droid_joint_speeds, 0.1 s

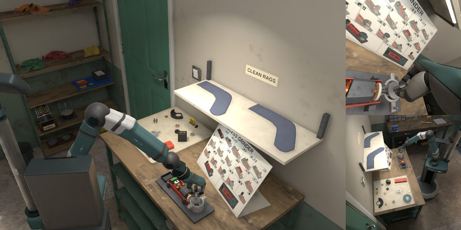R joints 100 20 113 10 -6, -28 -540 104, -7 1 -100, -9 -100 -1, 2, tips 16 34 124, 16 57 125, 6 44 63. Torso joints 577. Base. Camera -961 -395 1139, 84 -4 -54, -6 -100 -2

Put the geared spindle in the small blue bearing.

[0.01, 0.02, 0.02, -0.04, -0.01, 1.00, 0.000, 0.000, 0.000, 0.000, 0.000, 0.000, 0.000, 0.000, 0.000, 0.000, 0.000, 0.000, 0.00]
